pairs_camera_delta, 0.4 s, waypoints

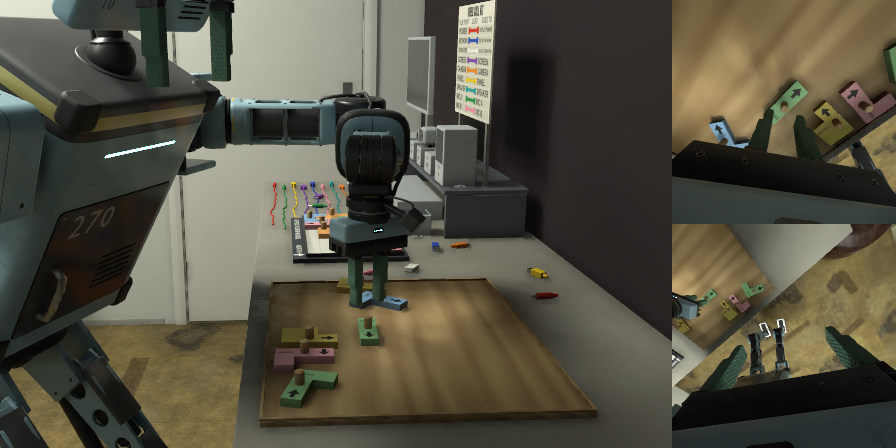R -150 -158 754, 0 97 24, -37 22 -90, 110. L 48 107 1101, -1 97 25, -86 12 -50, 30. Base. Camera 444, 0 -97 -24

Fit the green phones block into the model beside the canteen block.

R: position x=+0 y=-1 z=+0 rotation rx=+0.0 ry=+0.0 rz=-0.1 | L: position x=+1 y=+38 z=+7 rotation rx=+0.0 ry=+0.4 rz=+0.0 | base forward=+0 left=+0 turn_left=+0.0
